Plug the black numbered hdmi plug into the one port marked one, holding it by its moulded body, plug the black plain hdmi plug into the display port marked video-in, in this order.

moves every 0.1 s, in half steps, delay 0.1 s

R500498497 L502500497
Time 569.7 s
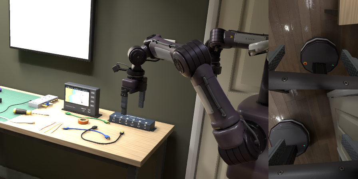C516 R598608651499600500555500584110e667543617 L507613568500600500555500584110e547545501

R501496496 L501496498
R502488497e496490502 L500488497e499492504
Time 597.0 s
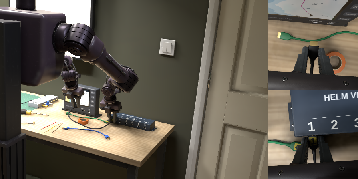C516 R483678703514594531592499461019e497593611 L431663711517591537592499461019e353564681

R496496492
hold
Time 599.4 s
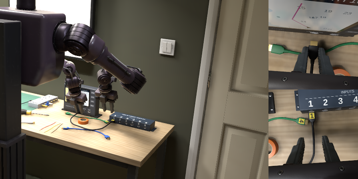C516 R477658688514594532592499461034e505591602 L435674719517591537592499461019e360569679

R494492491
hold
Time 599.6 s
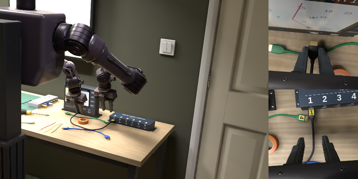C516 R476656686514594531592499461034e506591601 L435674719517591537592499461019e360569679

hold
L498498499
L499498504
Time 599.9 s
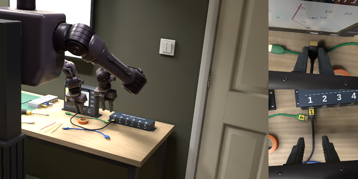C516 R476656686514594531592499461034e506591601 L435674719517591537592499461019e360569679

L501498508
L502498511
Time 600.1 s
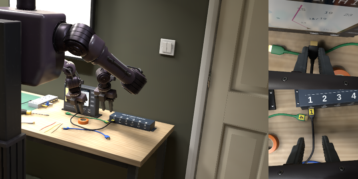C516 R476656686514594531592499461034e506591601 L435674719517591537592499461019e361569679

L502498511
L501498508
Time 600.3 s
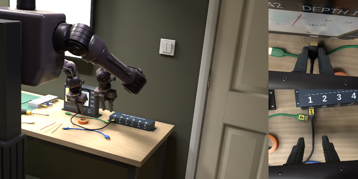C516 R476656686514594531592499461034e506591601 L435674721517591537592499461019e361570678

L503498507
L503498507
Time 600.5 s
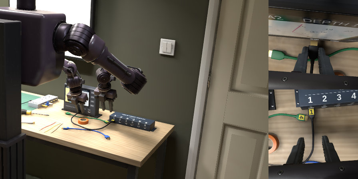C516 R476656686514594531592499461034e506591601 L436674722517591537592499461019e362570678

L503498507
L503496510
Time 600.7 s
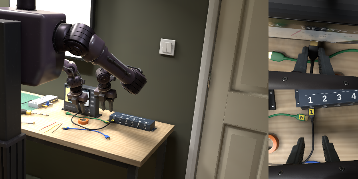C516 R476656686514594531592499461034e506591601 L436674723517592537592499461019e363570678

L503496512
L506496516
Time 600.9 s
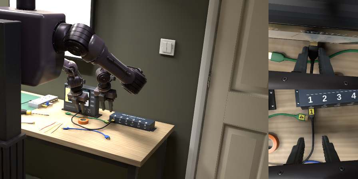C516 R476656686514594531592499461034e506591601 L436674723516592536592499461019e364570678

L508496520502498497500
L508496523
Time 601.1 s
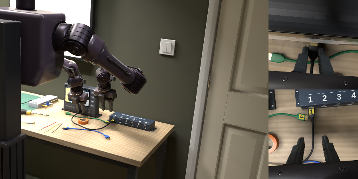C516 R476656686514594531592499461034e506591601 L436674723516592535592499461019e364570677

hold
L504496518
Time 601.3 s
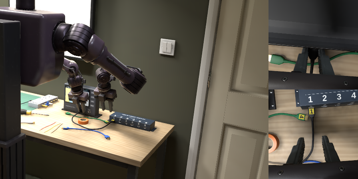C516 R476656686514594531592499461034e506591601 L437674724516592535592499461019e365571677

L504496515
L503496512
L501496506
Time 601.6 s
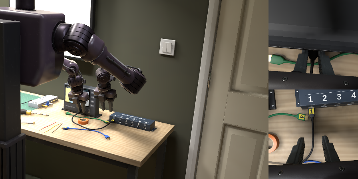C516 R476656686514594531592499461034e506591601 L437674724516592535592499461019e365571677

L497498500
L497498498
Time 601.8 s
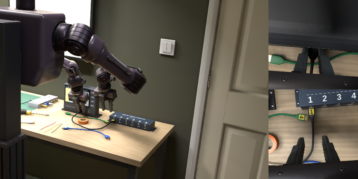C516 R476656686514594531592499461034e506591601 L437674724516592536592499461019e365571677

L496498495
L496498495500500500500
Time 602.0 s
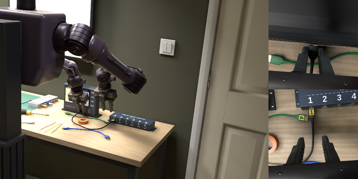C516 R476656687514594531592499461034e506591601 L437674724517592537592498461019e363571678

hold
Le508494499
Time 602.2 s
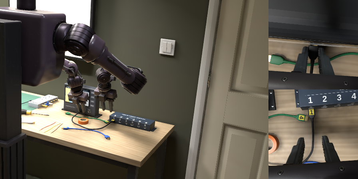C516 R476656686514594531592499461034e506591601 L437674724517591537592498461019e363571678

hold
hold
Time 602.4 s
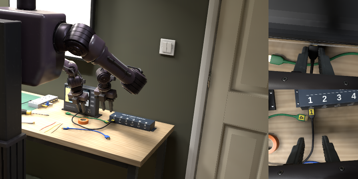C516 R476656686514594531592499461034e506591601 L437674724517591537592498461019e364570678

L496498495500500500515
hold
hold
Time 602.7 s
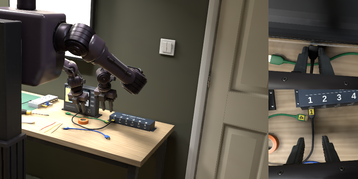C516 R476656686514594531592499461034e506591601 L437674724517591537592498461019e364570678

hold
hold
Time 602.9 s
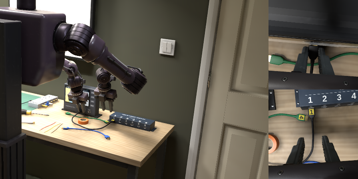C516 R476656686514594531592499461034e506591601 L437674724517591537592498461019e364570678

hold
hold
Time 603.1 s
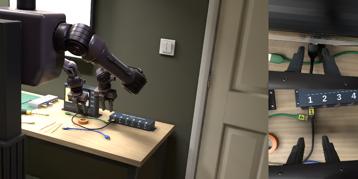C516 R476656686514594531592499461034e506591601 L437674723517591537592498461034e364570678

hold
hold
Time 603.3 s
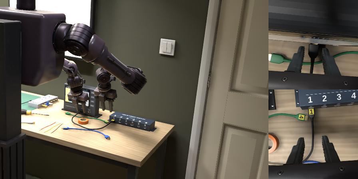C516 R476656686514594531592499461034e506591601 L436674724517591537592498461034e363570678

L498498499
hold
L498492499
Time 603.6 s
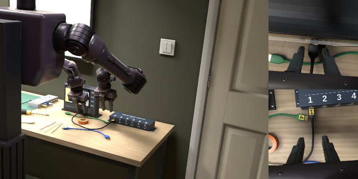C516 R476656686514594531592499461034e506591601 L437674724517591537592498461034e364570678

L496484495
L493470490
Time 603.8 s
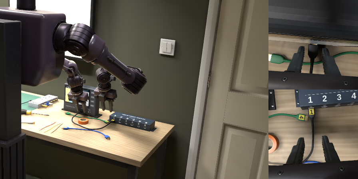C516 R476656686514594531592499461034e506591601 L437673724517591537592498461034e364569678

L490458483
L487448473
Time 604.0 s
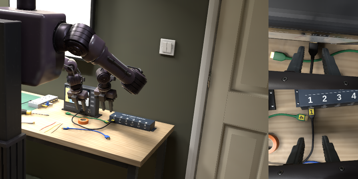C516 R476656686514594531592499461034e506591601 L436669722517591537592498461034e362568679

L482444460
L476444448e465468512
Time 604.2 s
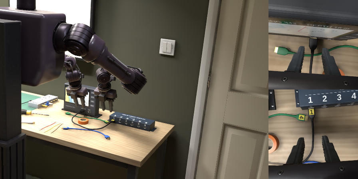C516 R476656686514594531592499461034e506591601 L434663719517591537592498461034e358565680

L475446443e469468509
L479458453
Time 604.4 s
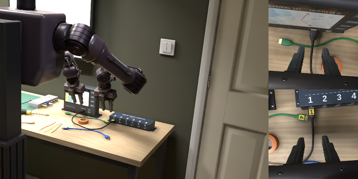C516 R476656686514594531592499461034e506591601 L432657713517591537592498461034e353561682

L485474470
L492488484
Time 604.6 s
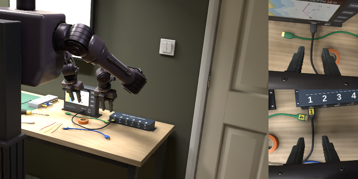C516 R476656686514594531592499461034e506591601 L430653709517591537592498461034e350558683

hold
hold
